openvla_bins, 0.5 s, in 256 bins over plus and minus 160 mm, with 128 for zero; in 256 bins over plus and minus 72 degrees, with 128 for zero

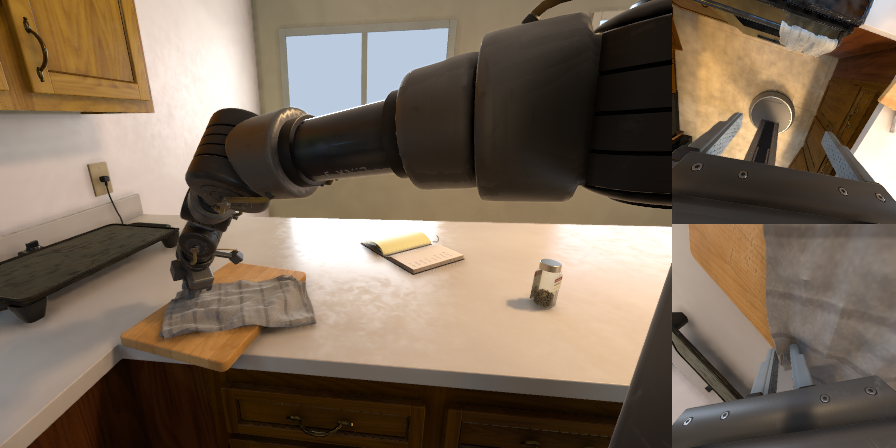R -352 158 770, -42 67 62, 50 74 -46, 18. L -205 25 21, 2 95 31, 9 -31 95, 110. Camera 432, -2 -95 -31

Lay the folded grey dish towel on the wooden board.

125 98 124 141 112 115 75 128 128 128 128 128 128 255
